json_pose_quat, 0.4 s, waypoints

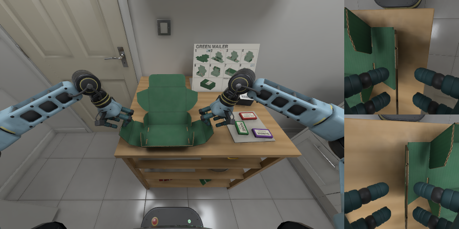R 459 -171 89, 0 22 -98, -2 98 22, 27, tips 19 -22 109, 19 21 109, -19 22 109, -19 -22 109. L 455 218 88, 0 -22 -98, -1 98 -22, 28, tips 19 22 109, 19 -22 109, -19 -22 109, -19 22 109. Base. Head 0 47. Camera 133 0 502, 68 0 -73, 0 -100 0
{"right": {"position": [0.459, -0.171, 0.089], "rotation": [0.002, -0.008, 0.994, 0.110], "gripper": 0.027, "thumb": [0.019, -0.022, 0.109], "index": [0.019, 0.021, 0.109], "middle": [-0.019, 0.022, 0.109], "ring": [-0.019, -0.022, 0.109]}, "left": {"position": [0.455, 0.218, 0.088], "rotation": [0.001, -0.007, 0.994, -0.111], "gripper": 0.028, "thumb": [0.019, 0.022, 0.109], "index": [0.019, -0.022, 0.109], "middle": [-0.019, -0.022, 0.109], "ring": [-0.019, 0.022, 0.109]}, "base": [0.000, 0.000, 0.000], "head": [-0.002, 0.821]}

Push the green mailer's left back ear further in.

{"right": {"position": [0.460, -0.153, 0.118], "rotation": [0.001, -0.008, 0.999, 0.053], "gripper": 0.028, "thumb": [0.019, -0.023, 0.108], "index": [0.019, 0.022, 0.108], "middle": [-0.019, 0.022, 0.108]}, "left": {"position": [0.455, 0.199, 0.117], "rotation": [0.000, -0.006, 0.999, -0.051], "gripper": 0.029, "ring": [-0.019, 0.023, 0.109]}, "head": [0.001, 0.820]}
